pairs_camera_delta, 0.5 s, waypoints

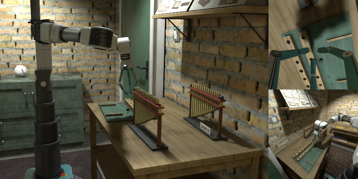R -25 17 1777, 13 96 25, -83 -4 56, 27, tips 0 -20 199, 17 10 200, -17 10 200. Base. Camera 1333, 1 -98 -20

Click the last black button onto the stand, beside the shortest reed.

position x=-17 y=+68 z=+107 rotation rx=+2.3 ry=+7.3 rz=-2.2 thumb thumb_x=+0 thumb_y=+0 thumb_z=+0 index index_x=+0 index_y=+0 index_z=+0 middle middle_x=+0 middle_y=+0 middle_z=+0 | base forward=+0 left=+0 turn_left=+0.0
